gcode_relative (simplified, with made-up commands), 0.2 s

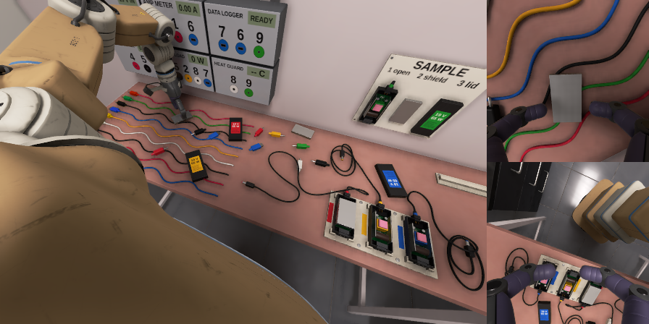R 290 -234 206, 0 0 -100, -64 77 0, 27, tips 0 -22 130, 0 21 130. L 348 635 25, 0 0 -100, 26 97 0, 49, tips 0 33 131, 0 -32 131. Base. Head 42 54. Camera 70 51 526, 43 39 -81, 67 -74 0

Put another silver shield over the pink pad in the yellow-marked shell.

T1 G91 G1 X0.0 Y0.0 Z0.0 A0.0 B0.0 C0.0 S26.8
T2 G91 G1 X1.1 Y-2.6 Z-8.9 A0.3 B0.4 C-0.5 S49.1
